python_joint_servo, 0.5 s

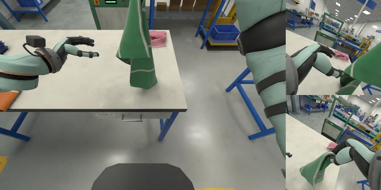R joints 104 27 -22 80 109 -141 117, 555 -3 1242, 0 34 -94, 100 0 0, 1, tips 15 34 103, 17 48 105, 3 47 105. L joints 63 91 -51 138 33 -44 168, 509 164 1071, 40 -85 -34, -91 -42 0, 58, tips 12 -4 104, 17 -74 106, 3 -74 105. Torso joints 199. Base. Head 0 46. Camera 166 1 1307, 56 0 -83, 0 -100 0
right.servo_j([1.811, 0.470, -0.385, 1.405, 1.895, -2.469, 2.050])
right.gripper.move(0.001)
right.move_thumb(0.015, 0.034, 0.103)
right.move_index(0.017, 0.048, 0.105)
right.move_middle(0.003, 0.047, 0.105)
left.servo_j([1.095, 1.590, -0.891, 2.404, 0.570, -0.762, 2.930])
left.gripper.move(0.058)
left.move_thumb(0.012, -0.004, 0.104)
left.move_index(0.017, -0.074, 0.106)
left.move_middle(0.003, -0.074, 0.105)
torso.move(0.199)
base.move(0.000, 0.000, 0.000)
head.move(0.000, 0.798)

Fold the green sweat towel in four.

right.servo_j([1.820, 0.493, -0.422, 1.423, 1.898, -2.477, 2.126])
right.gripper.move(0.000)
right.move_thumb(0.014, 0.047, 0.098)
right.move_index(0.017, 0.038, 0.101)
right.move_middle(0.004, 0.042, 0.103)
left.servo_j([1.076, 1.576, -0.868, 2.418, 0.568, -0.817, 2.961])
left.move_index(0.018, -0.075, 0.105)
head.move(0.000, 0.796)
